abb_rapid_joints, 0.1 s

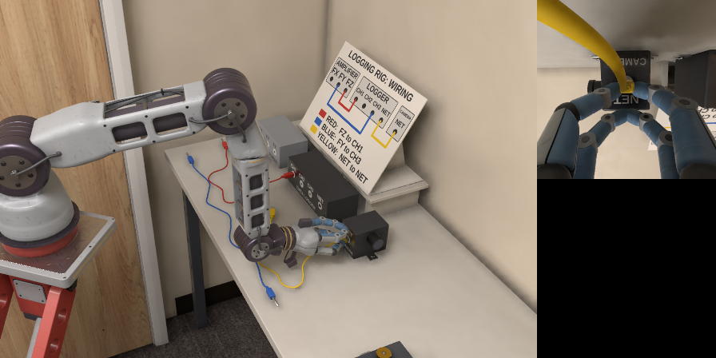R joints 63 74 105 -15 -73 -90, 554 -590 69, 65 -71 -27, 73 68 -1, 9, tips 18 -12 145, 18 14 145, -18 5 145, -18 -4 145. Torso joints 569. Base. Camera -672 -779 1098, 78 24 -57, 30 -96 0
MoveAbsJ [62.5,73.5,105.4,-15.3,-73.3,-90.1], vmax, fine, tool0;
g_MoveTo 9.3;
Set_thumb [18.4,-11.7,144.8];
Set_index [18.4,13.6,145.2];
Set_middle [-18.4,4.9,145.1];
Set_ring [-18.4,-4.4,145.3];
Set_torso [568.7];
Set_base [0.0,0.0,0.0];

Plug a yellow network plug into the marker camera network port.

MoveAbsJ [62.3,73.7,104.0,-15.2,-72.5,-89.9], vmax, fine, tool0;
g_MoveTo 0.0;
Set_thumb [18.6,12.7,131.1];
Set_index [17.4,-21.2,125.2];
Set_middle [-18.4,-28.8,120.4];
Set_ring [-18.4,29.5,121.0];
